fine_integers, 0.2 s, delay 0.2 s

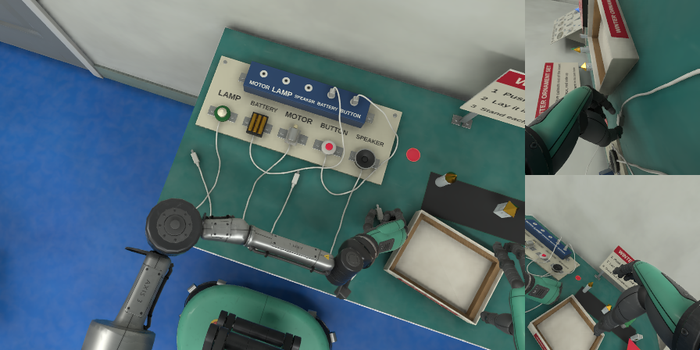R 437 -313 295, 34 6 -94, 93 16 34, 96, tips 15 -12 123, 21 106 124, 4 106 125, -13 107 122, -28 104 102. L 534 -176 21, 70 14 -70, -19 98 0, 14, tips 15 -26 124, 16 -67 125, 7 -43 74, -10 -40 66, -22 -39 60. Base. Camera 366 49 994, 17 7 -98, 31 -95 -1
43732,-31265,29496,18583,22143,3912,9600,1495,-1205,12306,2111,10567,12423,396,10635,12532,-1254,10671,12162,-2814,10437,10222,53416,-17644,2064,-2190,23440,968,1393,1509,-2626,12414,1559,-6738,12497,659,-4301,7394,-970,-4022,6604,-2154,-3870,5997,0,0,0

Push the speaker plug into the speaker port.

43730,-31266,29491,18582,22142,3911,9600,1492,-1200,12307,2113,10562,12425,393,10631,12533,-1256,10666,12164,-2816,10434,10224,53482,-17564,976,-2236,23433,990,1385,1522,-2636,12414,1547,-6706,12494,655,-4360,7351,-971,-4023,6590,-2121,-3856,5928,2,-11,-2
